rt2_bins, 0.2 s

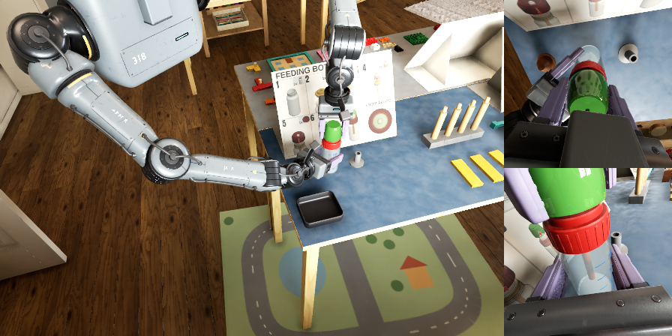R 427 289 827, 8 96 -26, 100 -8 -1, 59. L 429 285 918, 0 0 -100, 82 57 0, 55. Base. Camera 815 -419 1592, -52 47 -72, 74 67 -9

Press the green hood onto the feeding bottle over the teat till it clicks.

0 128 128 128 128 128 128 120 128 128 127 128 128 128 129 128 128 128
